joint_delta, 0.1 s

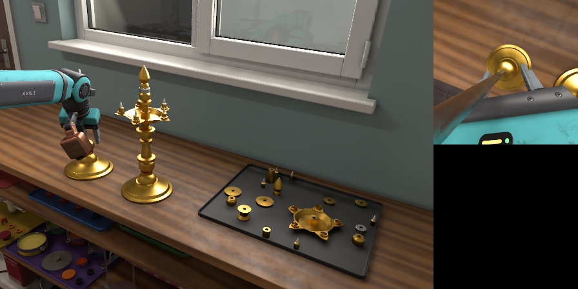R joints 8 -19 122 10 55 158, 539 -37 115, 40 8 -91, 18 -98 -1, 62. Base. Camera -474 -572 622, 90 9 -42, 13 -99 6

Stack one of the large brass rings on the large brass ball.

R535468499512538467500 B500500500
